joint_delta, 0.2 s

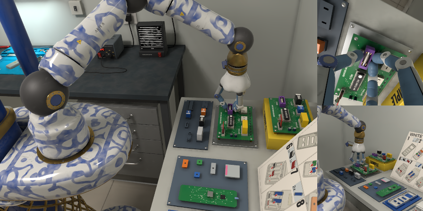R joints -54 58 -46 84 51 60 6, 539 254 32, -3 8 -100, 97 -22 -5, 13, tips 0 -22 146, 10 7 145, -4 8 141. Torso joints 520. Base. Camera 446 -527 629, -16 79 -59, 99 12 -11

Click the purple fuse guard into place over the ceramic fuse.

R488468499519472503455508t500495500i505503500m493503501 B500500500
